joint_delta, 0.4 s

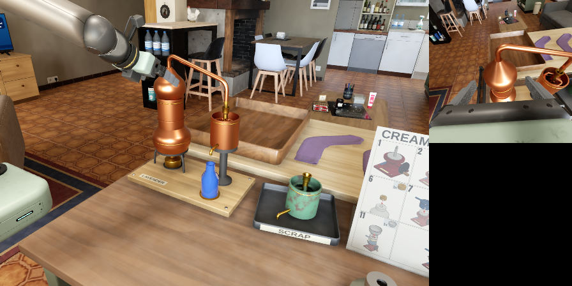R joints 26 11 80 117 56 24 96, 313 465 305, 4 82 -57, 100 -5 0, 110. Torso joints 409. Base. Camera 834 -179 499, -42 80 -43, 88 47 3

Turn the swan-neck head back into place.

R599297433515690734388501
